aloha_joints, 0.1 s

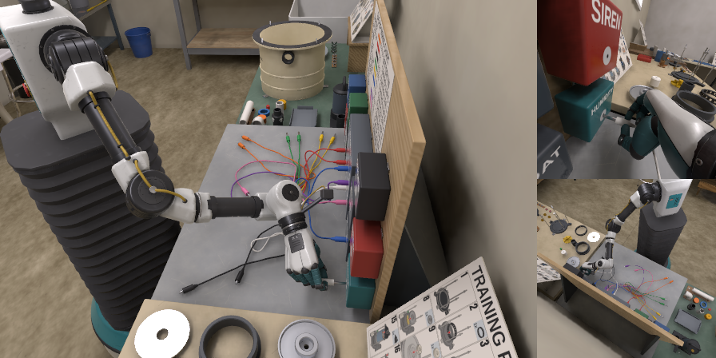R joints -4 47 69 -10 -81 141, 272 -739 841, 19 -50 -84, -67 -69 26, 2, tips 17 34 107, 18 57 109, 6 45 63, -10 44 55, -22 42 51. Torso joints 379. Base. Camera -97 -1093 1583, 42 64 -64, 81 -58 -5
[-0.075, 0.817, 1.201, -0.177, -1.409, 2.455, 0.02, 0.017, 0.034, 0.107, 0.018, 0.057, 0.109, 0.006, 0.045, 0.063, -0.010, 0.044, 0.055, -0.022, 0.042, 0.051, 0.379, 0.000, 0.000, 0.000]

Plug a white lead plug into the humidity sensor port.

[-0.052, 0.810, 1.176, -0.187, -1.397, 2.444, 0.00, 0.018, 0.044, 0.101, 0.020, 0.046, 0.102, 0.006, 0.045, 0.063, -0.011, 0.043, 0.056, -0.021, 0.042, 0.051, 0.379, 0.000, 0.000, 0.001]
